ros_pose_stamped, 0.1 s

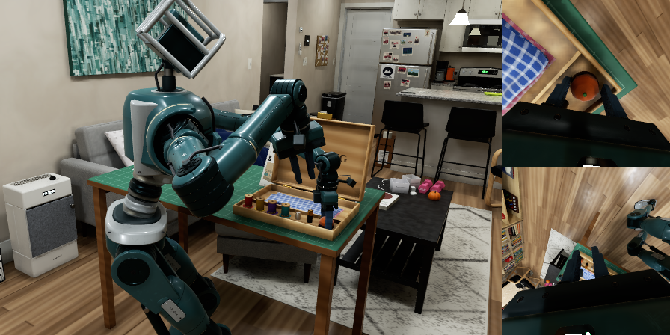R 321 -342 299, 30 13 -94, -95 5 -30, 22. L 522 -77 38, 6 -2 -100, -22 -98 1, 58. Base. Camera -38 -1190 594, 25 92 -29, 97 -25 3
right_pose: {position: {x: 0.3208, y: -0.3422, z: 0.2993}, orientation: {x: -0.685, y: 0.709, z: -0.057, w: 0.158}}
right_gripper: {position: 0.0217}
left_pose: {position: {x: 0.5221, y: -0.0765, z: 0.0376}, orientation: {x: 0.994, y: -0.109, z: 0.030, w: 0.006}}
left_gripper: {position: 0.0580}
base: {forward: 0.0000, left: 0.0000, turn_left: 0.000}

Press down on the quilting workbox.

right_pose: {position: {x: 0.3215, y: -0.3417, z: 0.2995}, orientation: {x: -0.686, y: 0.708, z: -0.057, w: 0.157}}
left_pose: {position: {x: 0.5229, y: -0.0734, z: 0.0406}, orientation: {x: 0.994, y: -0.109, z: 0.029, w: 0.008}}
left_gripper: {position: 0.0584}
base: {forward: 0.0000, left: 0.0001, turn_left: 0.000}
